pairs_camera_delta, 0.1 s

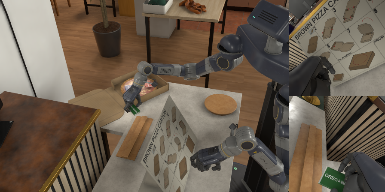R -59 74 1577, 5 79 61, -74 44 -51, 25, tips 16 19 107, 17 74 107, 6 45 63, -10 43 56, -22 42 51. L 244 296 1181, -4 81 59, 99 13 -11, 38, tips 15 -10 113, 15 -83 114, 6 -44 74, -10 -40 66, -21 -39 59. Base. Camera 1121, -5 -78 -62

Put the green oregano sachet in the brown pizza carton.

R: position x=+6 y=-40 z=+50 rotation rx=+0.7 ry=+6.1 rz=+4.3 grip=-15 thumb thumb_x=+0 thumb_y=+7 thumb_z=-2 index index_x=+1 index_y=-6 index_z=-2 middle middle_x=+0 middle_y=+0 middle_z=+0 ring ring_x=+0 ring_y=+0 ring_z=+0 little little_x=+0 little_y=+0 little_z=+0 | L: position x=+0 y=+0 z=+0 grip=-1 thumb thumb_x=+0 thumb_y=-1 thumb_z=-1 index index_x=+0 index_y=+0 index_z=+0 middle middle_x=+0 middle_y=+0 middle_z=+0 ring ring_x=+0 ring_y=+0 ring_z=+0 little little_x=+0 little_y=+0 little_z=+0 | base forward=+0 left=+0 turn_left=+0.0
